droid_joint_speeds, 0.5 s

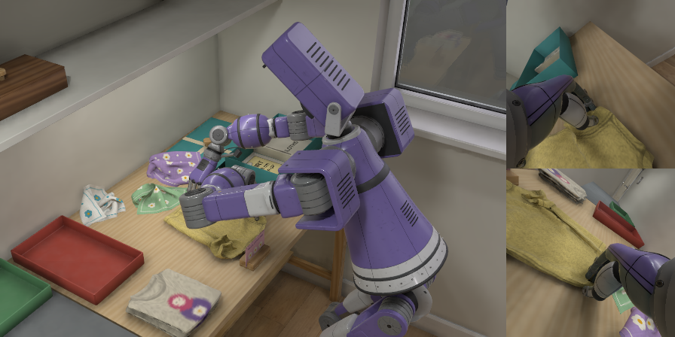R joints 90 21 -76 48 107 -59 -71, 603 -72 16, 1 4 -100, 15 99 4, 16, tips 15 30 124, 21 61 125, 4 61 125, -12 62 121. L joints 96 21 -102 102 67 -43 0, 387 -87 16, 0 7 -100, -8 99 7, 10, tips 15 -34 124, 21 -59 125, 4 -58 126, -13 -61 121. Torso joints 425. Base. Camera -459 1295 1281, 44 -70 -55, -85 -53 0

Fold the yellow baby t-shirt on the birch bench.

[0.01, -0.03, -0.01, 0.00, -0.03, 0.01, 0.04, 0.99, 0.000, 0.012, 0.001, 0.000, -0.013, 0.000, 0.000, -0.013, 0.000, 0.000, -0.013, 0.000, -0.01, 0.06, 0.00, 0.04, 0.00, 0.04, -0.03, 1.00, 0.000, -0.016, 0.001, 0.000, 0.017, -0.001, 0.000, 0.017, -0.001, 0.000, 0.015, 0.000, 0.000, 0.000, 0.000, 0.000]
